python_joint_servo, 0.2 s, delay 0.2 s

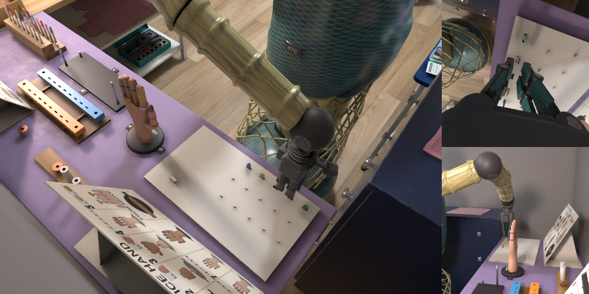R joints 115 1 70 108 -70 -65 6, 522 241 881, 0 0 -100, 100 2 0, 18. Torso joints 550. Camera 952 375 1628, -44 -37 -82, -67 74 2
arm.servo_j([2.002, 0.024, 1.214, 1.884, -1.226, -1.138, 0.108])
arm.gripper.move(0.018)
torso.move(0.550)

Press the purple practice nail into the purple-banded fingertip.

arm.servo_j([1.996, 0.019, 1.202, 1.885, -1.234, -1.124, 0.114])
